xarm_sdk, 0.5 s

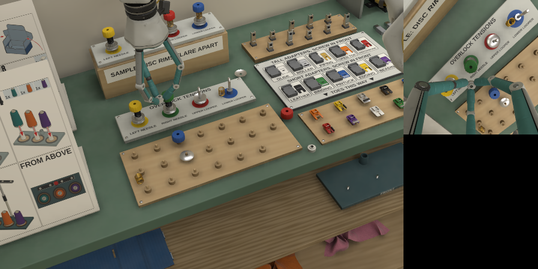R 339 -695 77, 0 0 -100, -39 92 0, 13, tips 0 -12 199, 12 7 199, -11 7 199. Base. Camera 368 111 732, -10 -71 -70, -97 22 -9
arm.set_servo_cartesian([339.1, -694.6, 77.1, -179.9, 0.0, -156.8])
arm.set_gripper_position(64)
arm.move_thumb(0.0, -12.3, 199.0)
arm.move_index(11.9, 6.9, 199.1)
arm.move_middle(-11.0, 6.5, 199.1)
base.move(0.0, 0.0, 0.0)

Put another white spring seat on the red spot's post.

arm.set_servo_cartesian([245.6, -731.5, 64.9, -180.3, -0.1, -157.0])
arm.set_gripper_position(0)
arm.move_thumb(0.0, -9.5, 198.1)
arm.move_index(8.0, 5.0, 198.0)
arm.move_middle(-7.5, 4.6, 198.0)
base.move(-0.1, -0.1, 0.0)
